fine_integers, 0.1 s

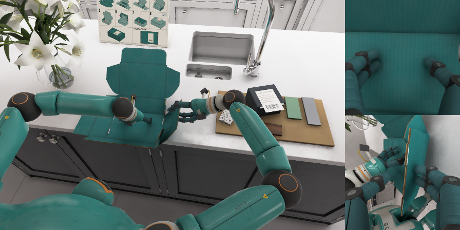R 512 -192 123, 8 85 -53, 13 -53 -84, 39, tips 0 -29 145, 12 27 146, -12 28 147. L 531 -18 22, 44 4 -90, -2 -100 -5, 78, tips 0 48 145, 12 -47 146, -12 -47 146. Base. Camera -17 -295 824, 59 13 -80, 15 -99 -5
51150,-19217,12311,-21278,-848,-1637,3931,0,-2903,14533,1151,2723,14640,-1152,2754,14671,53065,-1796,2190,-30141,433,-6914,7830,0,4847,14540,1152,-4670,14637,-1151,-4718,14637,0,0,0

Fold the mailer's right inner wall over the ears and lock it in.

51417,-22079,9853,-21087,56,-1056,5673,0,-3642,14549,1151,4008,14591,-1151,3525,14668,52830,-1861,1067,-30154,521,-6736,7916,0,5065,14600,1151,-4644,14637,-1151,-4229,14676,-5,-2,1
